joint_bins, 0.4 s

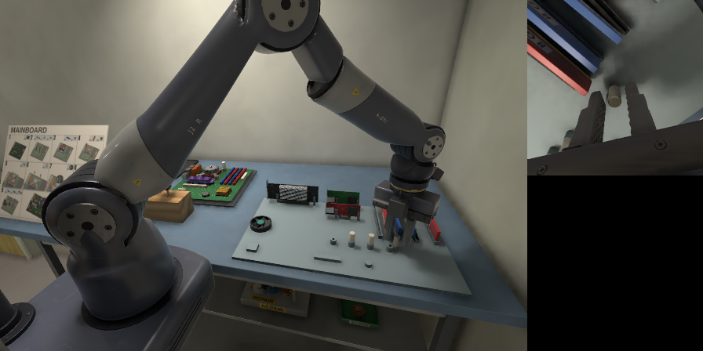R joints 61 55 69 0 56 -31, 323 -472 42, 0 1 -100, -50 -86 -1, 24. Torso joints 539. Base. Camera -183 -334 424, 86 28 -42, 27 -96 -7

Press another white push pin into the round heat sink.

128 128 128 128 128 130 1 128 128 128 128
